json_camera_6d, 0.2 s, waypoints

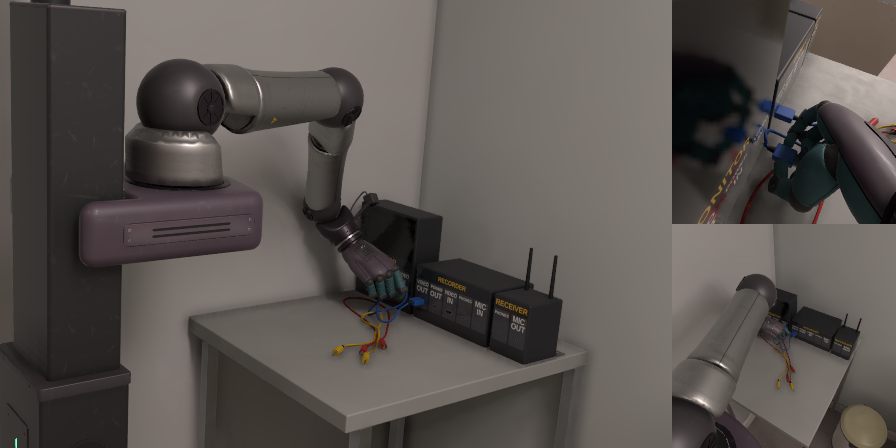R 110 152 1758, 27 85 45, 63 20 -75, 7, tips 18 32 107, 18 63 108, 6 45 62, -10 44 55, -22 42 50. Base. Camera 556, 7 -97 -22
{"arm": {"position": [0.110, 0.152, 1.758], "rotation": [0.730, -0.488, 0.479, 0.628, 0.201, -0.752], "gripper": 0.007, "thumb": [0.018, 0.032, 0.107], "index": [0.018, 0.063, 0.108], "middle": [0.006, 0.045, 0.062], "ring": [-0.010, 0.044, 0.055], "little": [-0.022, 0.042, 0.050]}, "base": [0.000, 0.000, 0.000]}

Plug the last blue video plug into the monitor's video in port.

{"arm": {"position": [0.108, 0.152, 1.757], "rotation": [0.731, -0.487, 0.478, 0.627, 0.202, -0.752], "gripper": 0.000, "thumb": [0.019, 0.043, 0.101], "index": [0.020, 0.052, 0.102], "middle": [0.006, 0.046, 0.061], "ring": [-0.010, 0.043, 0.055], "little": [-0.022, 0.043, 0.050]}, "base": [0.000, 0.000, 0.000]}
